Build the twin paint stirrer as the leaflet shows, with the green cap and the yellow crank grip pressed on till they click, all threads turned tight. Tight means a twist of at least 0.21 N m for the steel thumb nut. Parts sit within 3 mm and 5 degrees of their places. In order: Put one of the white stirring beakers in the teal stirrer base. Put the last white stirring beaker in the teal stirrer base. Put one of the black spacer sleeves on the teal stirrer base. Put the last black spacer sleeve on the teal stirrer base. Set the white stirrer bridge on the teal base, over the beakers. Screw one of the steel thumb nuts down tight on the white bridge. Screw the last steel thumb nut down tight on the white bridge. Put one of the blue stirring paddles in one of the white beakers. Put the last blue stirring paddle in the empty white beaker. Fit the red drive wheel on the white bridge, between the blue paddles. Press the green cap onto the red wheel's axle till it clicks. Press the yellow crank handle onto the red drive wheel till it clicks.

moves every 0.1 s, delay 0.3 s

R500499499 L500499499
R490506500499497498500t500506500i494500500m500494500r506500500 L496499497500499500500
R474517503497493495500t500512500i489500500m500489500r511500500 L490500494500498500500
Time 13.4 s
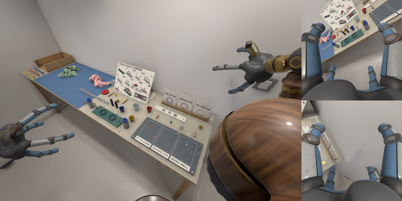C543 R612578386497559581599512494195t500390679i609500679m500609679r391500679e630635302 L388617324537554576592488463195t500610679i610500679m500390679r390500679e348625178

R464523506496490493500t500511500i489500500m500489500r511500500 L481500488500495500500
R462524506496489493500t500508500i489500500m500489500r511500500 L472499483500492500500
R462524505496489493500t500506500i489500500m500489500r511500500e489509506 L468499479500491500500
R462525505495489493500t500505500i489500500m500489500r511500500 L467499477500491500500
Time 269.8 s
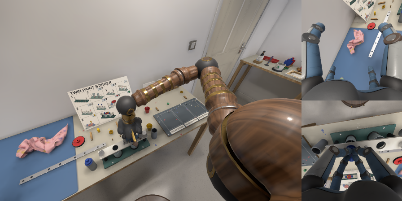C543 R473657337497600507409494541007t500487677i511500677m500513678r483500680e567569377 L320612278515554583599488490195t500610679i610500679m500390679r390500679e366630152

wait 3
R501500499500500500500t500509495i496500498m497486492r514502493
Rt500502499i499500499m499497498r503500498
Rt500499500i501500500m500501500r499500500
Rt500499500i502500500m500501500r499500500
Rt500498500i502500500m500501500r499500500
R502499500t500498499i503500500m500502499r498500499
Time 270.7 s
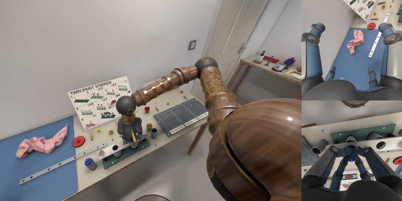C543 R473657337497600507409494541009t500486678i511500677m500514679r481500680e567569377 L320612278515554583599488490195t500610679i610500679m500390679r390500679e366630152

Rt500492500i509500501m500508500r494500499
Rt500492500i510500501m500508500r495500499
Rt500494501r497500499
hold
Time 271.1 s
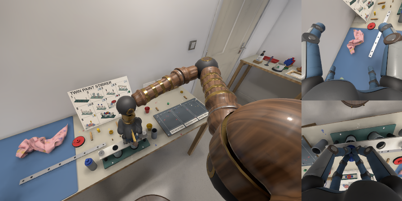C543 R473657337497600507409494541013t500483678i514500677m500516678r479500680e567569377 L320612278515554583599488490195t500610679i610500679m500390679r390500679e366630152

Ri502500501
hold
hold
hold
hold
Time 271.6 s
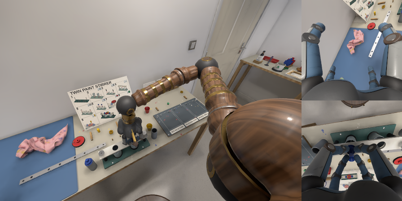C543 R473657337497600507409494541028t500476679i524500679m500524679r476500679e568569377 L320612278515554583599488490195t500610679i610500679m500390679r390500679e366630152

hold
R501488500501500502500t500496500i504500500m500504500r497500500
R499476500502500504500
R492475494503499509500
R482480488504497513500
R471485482505497514500e486505503
R463488477505497512500e465504505
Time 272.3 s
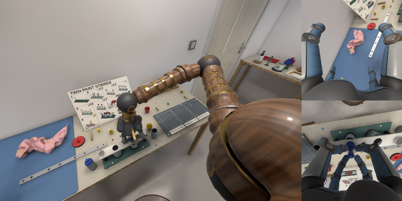C543 R472650337492599509409489541035t500472679i527500679m500527679r473500678e569566376 L320612277515553583599488490195t500610679i610500679m500390679r390500679e366630152

R458492475503497506500e449502507
R456494474501497502500e439501504
R456496474501497500500e437502501
R457498474501497500500
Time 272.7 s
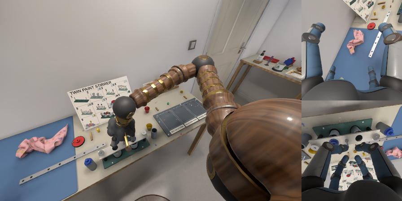C543 R457644328474595515411470535036t500472679i527500679m500527679r473500679e562567377 L320612278515554583599488490195t500610679i610500679m500390679r390500679e366629152

R457499475
R458501475500498500500e444500490
R461504478497497494500e446498487
R466505481494497488500e448502485
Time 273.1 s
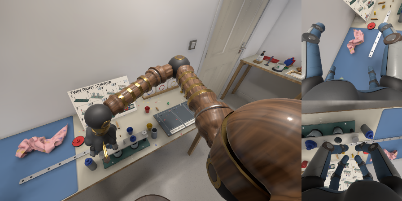C543 R437642317474595515410471531036t500472679i527500679m500527679r473500679e535567378 L320611278515554583599488490195t500610679i610500679m500390679r390500679e366629152

R473507486492498485500e456506485
R481509490492498486500e467509487
R490512494494499491500e478511490
R497514497497499495500e490511495
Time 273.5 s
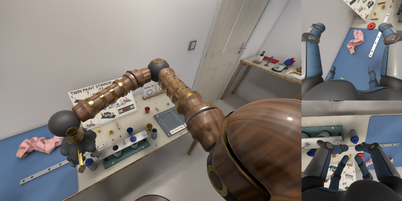C543 R421646308487599508406485529036t500472679i528500679m500527679r473500679e511569372 L320612278515554583599488490195t500610679i610500679m500390679r390500679e367630152

R501509499e496508498 Le499500501
R502502500e498502499
Re500503500
hold
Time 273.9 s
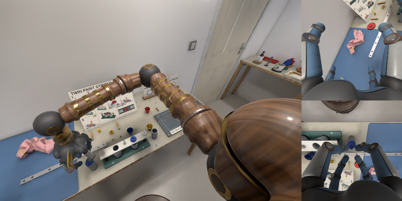C543 R417652306500600501404500528036t500472679i528500679m500527679r473500679e501574368 L320613278515553583599488490195t500610679i610500679m500390679r390500679e367631152

hold
hold
hold
R501491499500508500500
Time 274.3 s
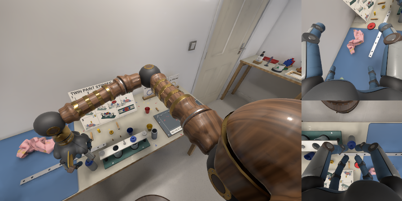C543 R417652306500600501404499528036t500472679i528500679m500527679r473500679e500574368 L320613278515554583599488490195t500610679i610500679m500390679r390500679e367630152

R501483499500515500500
R502480499500517500500e499490500
R502481500500517500500e499489500
R501480500500517500500e500489500
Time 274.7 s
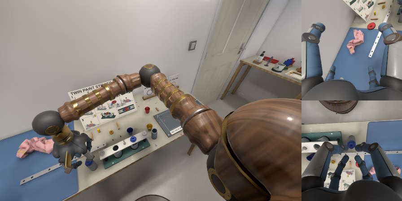C543 R417649306500600501407499536036t500472679i528500679m500527679r473500679e500573368 L320613278515554583599488490195t500610679i610500679m500390679r390500679e367630152

R501481500500517500500e498491499
R501480500500517500500e500490500
R502480499500517500500e499489499
R502481499500517500500e498490499
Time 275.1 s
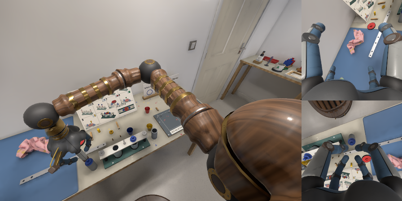C543 R417641306500600501417499556036t500472679i528500679m500527679r473500679e501568368 L320612278515554583599488490195t500610679i610500679m500390679r390500679e367630152

R501480499500516500500e498489499 Le500499502
R501481500500516500500e498489498
R502483500500516500500e499492498
R501488500500510500500e499493499
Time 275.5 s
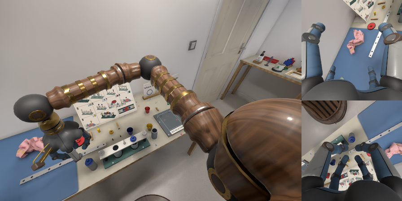C543 R417633306500600501437499578036t500472679i528500679m500527679r473500679e501564368 L320613278515553583599488490195t500610679i610500679m500390679r390500679e367631152

hold
hold
R502500500
hold
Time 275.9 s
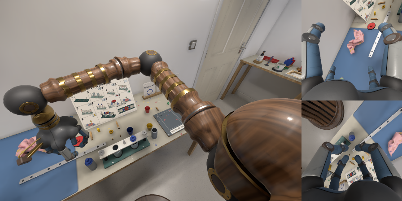C543 R417626306500600501452499588036t500472679i528500679m500527679r473500679e501558368 L320611278515554583599488490195t500610679i610500679m500390679r390500679e366630152

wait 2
R501497499500492500500
R501495499500485500500
R501497500500482500500
R502502500500482500500
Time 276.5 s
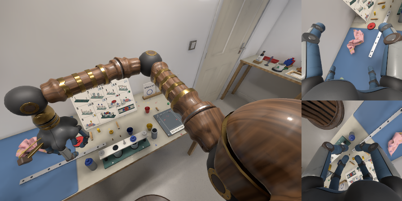C543 R417626306500600501452499588036t500472679i528500679m500527679r473500679e501558368 L320612278515554583599488490195t500610679i610500679m500390679r390500679e367630152

R502508500500482500500
R502513500500482500500e500509501
R501521500500482500500
R501529500500482501500
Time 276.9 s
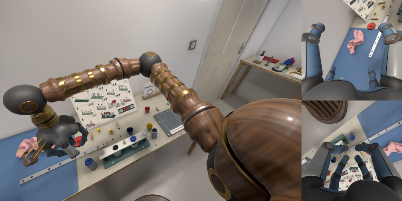C543 R417625306500600501434500575036t500472679i528500679m500527679r473500679e501560368 L320612278515554583599488490195t500610679i610500679m500390679r390500679e367630152

R501538499499485500500e499523501
R502542500500489500500e499522500 Le499500502
R502535500500493501500e499519499
R502523499500497501500
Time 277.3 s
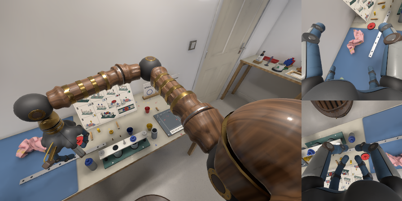C543 R417635306500600500414500551036t500472679i528500679m500527679r473500679e501566368 L320612278515554583599488490195t500610679i610500679m500390679r390500679e367630152

R501511499
hold
hold
hold
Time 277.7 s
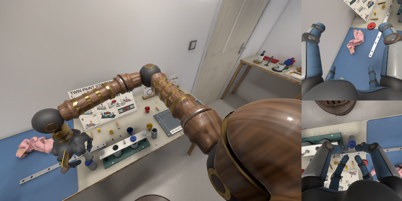C543 R417650306500600500409500541036t500472679i528500679m500527679r473500679e501574368 L320612278515554583599488490195t500610679i610500679m500390679r390500679e367630152

hold
R502499500
hold
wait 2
R502508500t500504500i495500500m500495500r504500500
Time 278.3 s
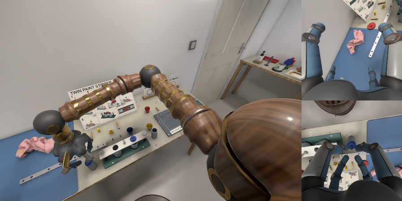C543 R417651306500600500409500541036t500472679i528500679m500527679r473500679e501574368 L320612278515554583599488490195t500610679i610500679m500390679r390500679e367630152

R502517500
R502519500t500504500i494500500m500495500r505500500
R501516499t500504500i494500500m500495500r505500500
R501512499t500504500i494500500m500495500r505500500e497505498
R501508500t500504500i494500499m500495500r505500500
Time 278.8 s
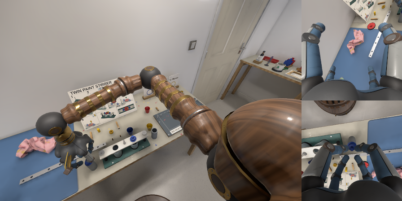C543 R417653306500600500409500541032t500474679i526500679m500526679r474500679e501577368 L320612278515554583599488490195t500610679i610500679m500390679r390500679e367630152

R502504500t500504500i494500499m500495500r505500500
R502502499t500504500i494500500m500495500r505500500
Rt500505500i495500500m500494500r505500500
Rt500505500i500500499m500499499r501500499
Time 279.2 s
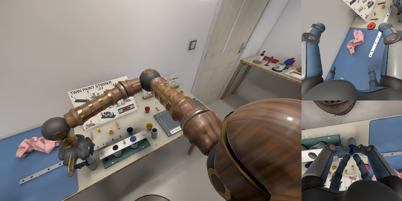C543 R417660306500600500409500541020t500480679i518500679m500519679r481500679e501580368 L320612278515554583599488490195t500610679i610500679m500390679r390500679e367630152

Rt500505500i500500499
Rt500502499i493500497m500493497r507500497
Rt500505496i486500494m500485493r514500494
Rt500510493i480500489m500479489r520500489
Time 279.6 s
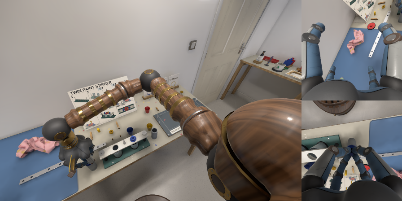C543 R417661306500600500409500541012t500484679i515500680m500516680r483500680e501580368 L320612278515554583599488490195t500610679i610500679m500390679r390500679e367630152

Rt500511493i479500488m500479488r521501488
Ri479500487
R502500500
hold
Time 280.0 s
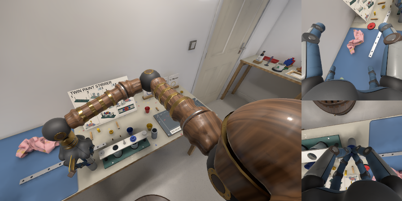C543 R417661306500600500409500541010t500485678i515500680m500515680r483499680e501580368 L320612278515554583599488490195t500610679i610500679m500390679r390500679e367630152

R502498500
R502487500
R502473500
R501460499e497477500
R502454499e497472500
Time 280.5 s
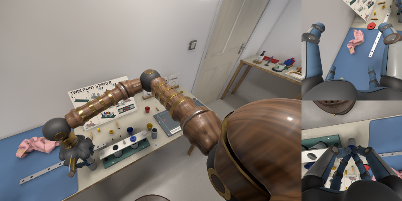C543 R417661306499600500409499541010t500486678i515500680m500515680r483499680e501580368 L320612278515554583599488490195t500610679i610500679m500390679r390500679e367630152

R505456501502499504500
R511462504504498508500
R521469510505498510500
R531478515504497510500e541487514
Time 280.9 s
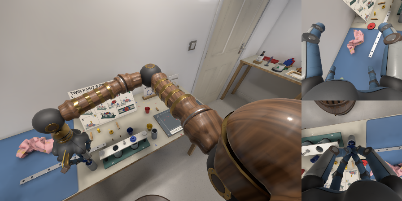C543 R417649306499600500409499541010t500486678i514500680m499515680r483499680e501572368 L320612278515553583599488490195t500610679i610500679m500390679r390500679e367630152

R538486519503496506500e547492514 Le500498501
R542491521501496501500e548497512
R542497522500496498500e547500509
R539499522499496496500e543498506
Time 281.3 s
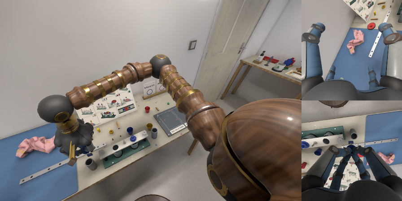C543 R425633311485599506409484537010t500486678i514500680m499515680r483499680e515564374 L320612278515553583599488490195t500610679i610500679m500390679r390500679e367630152

R533505518497496491500
R524508514495497488500
R513512508496498489500
R506513503498499493500
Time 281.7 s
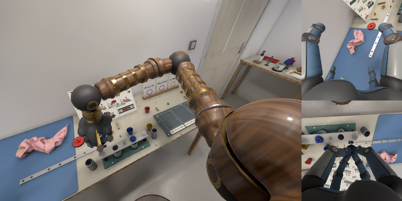C543 R442630320485599506406484531010t500486678i514500680m499515680r483499680e536562378 L320612278515553583599488490195t500610679i610500679m500390679r390500679e366629152

R503508500
R502502499
hold
hold
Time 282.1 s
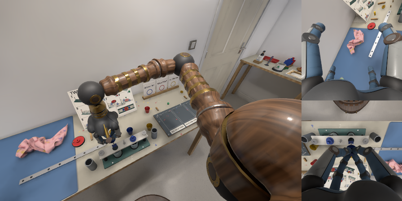C543 R449635324499600500404499528010t500486678i514500680m499515680r483499680e539565378 L320611278515554583599488490195t500610679i610500679m500390679r390500679e366629151

hold
hold
hold
R502503498502500503500
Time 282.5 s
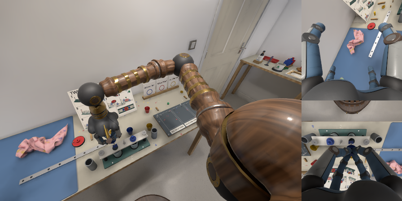C543 R449635324499600500404499528010t500486678i514500680m499515680r483499680e539565378 L320611278515554583599488490195t500610679i610500679m500390679r390500679e366629152

R503507497504500506500
R503508498
R502508500501500502500
R501515500e499507500
R501523500e498509500
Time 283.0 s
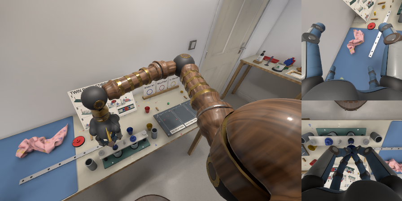C543 R449638323495600504404494528010t500486678i514500680m499515680r483499680e540566378 L320611278515554583599488490195t500610679i610500679m500390679r390500679e366629152

R501527500
R502527499
R502521499
R502515500
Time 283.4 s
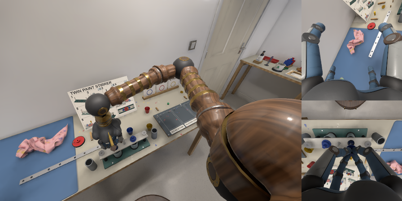C543 R449646324494600504404493528010t500486678i514500680m499515680r483499680e540569378 L320612278515554583599488490195t500610679i610500679m500390679r390500679e366629152

R501510500
R501507500
hold
hold
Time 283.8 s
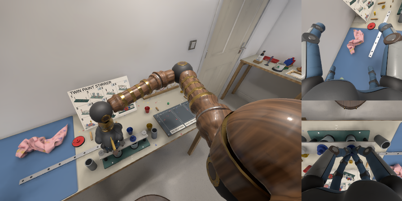C543 R449655324494600504404493528010t500486678i514500680m499515680r483499680e540575378 L320611278515554583599488490195t500610679i610500679m500390679r390500679e366629151

R502499499
hold
R501500500
Rt500505496i486500491m501487491r515501491
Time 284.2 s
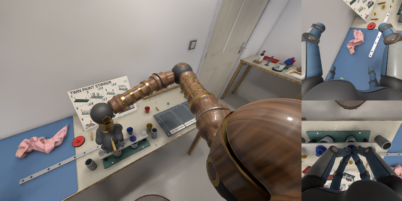C543 R449656324494600504404493528010t500486678i514500680m499515680r483499680e540576378 L320611278515554583599488490195t500610679i610500679m500390679r390500679e366629152

R501500499t500497499i499500496m501499496r502501496
Rt500491501i508500499m501508499r494502499
Rt500491501i510500499m501511500r493502499
Rt500493501i510500501m500510502r492501500
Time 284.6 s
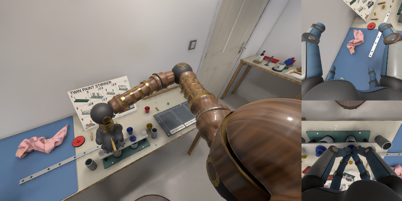C543 R449656324494600504404493528010t500486678i515500680m499515680r483498680e540577378 L320611278515554583599488490195t500610679i610500679m500390679r390500679e366629152

Ri505500501m500505501r496500500
R502497500t500497501i503500501m500503501r496500501
R501485500501500501500t500493500i507500500m500507500r493500500
R499473501502499503500r493500500e501483501
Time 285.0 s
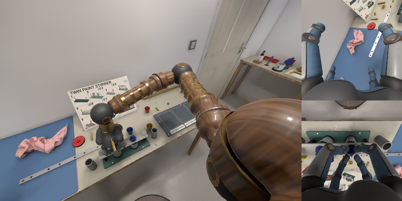C543 R449656323494600504404493528029t500476679i524500678m500524678r476500678e540577378 L320611278515554583599488490195t500610679i610500679m500390679r390500679e366629152

R491469502504497508500i505500500r495500500e503482501 Le500499502
R481470504507496513500e502486500
R469475509508496515500
R460483511507495513500
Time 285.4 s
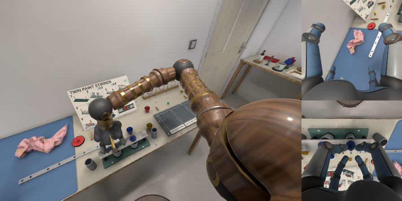C543 R448647324490599506404489527041t500469679i530500678m500530679r470500678e541571378 L320610277515554583599488490195t500610679i610500679m500390679r390500679e366628151

R453486513505494508500
R451490514503494502500e467493496
R450494515502495500500e462493494 Le500499501
R450496514502495500500e462498493
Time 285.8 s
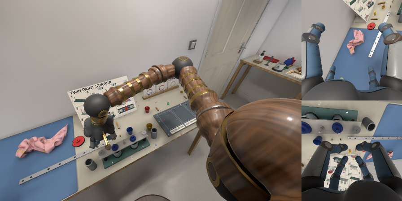C543 R435639328472595514407470519043t500469679i531500679m500531679r469500679e539569378 L320611278515553583599488490195t500610679i610500679m500390679r390500679e366629152

R450500515502495500500e461500491
R451504515502495500500e460503489
R451507514501494498500e459505487 Le497500501
R452510514500494496500e455506484
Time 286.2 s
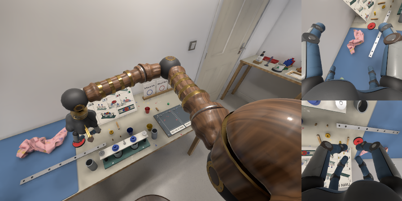C543 R410638335471594515405469509043t500469679i531500679m500531679r469500679e524568376 L320613278515554583599488490195t500610679i610500679m500390679r390500679e367630152

R458513513497495491500e453507481
R466514511495496487500e449506476
R474517508493497485500
R481520505493497485500
